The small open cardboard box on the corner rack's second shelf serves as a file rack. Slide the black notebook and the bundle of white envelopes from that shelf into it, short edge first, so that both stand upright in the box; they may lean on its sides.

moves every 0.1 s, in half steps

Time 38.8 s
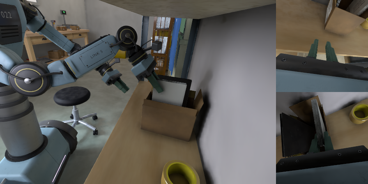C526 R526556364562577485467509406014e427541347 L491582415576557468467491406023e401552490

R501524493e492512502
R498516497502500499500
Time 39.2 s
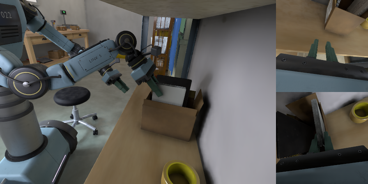C526 R525559364563576486467510406014e425543347 L490582415576557468467491406023e401552490

hold
R500502500501500502510
R500500500
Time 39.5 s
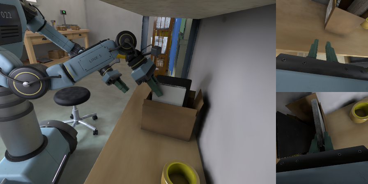C526 R525559364563576486467510406014e425543347 L490582415576557468467491406023e401552490

hold
hold
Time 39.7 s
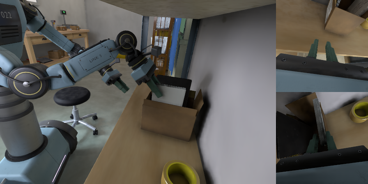C526 R525559364563577486467510406024e425543347 L491582415576557468467491406023e401552490

hold
hold
hold
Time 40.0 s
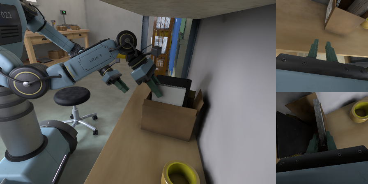C526 R525559364562577486467510406024e425543347 L491582415576557468467491406023e401552490

R485494506
R465488510
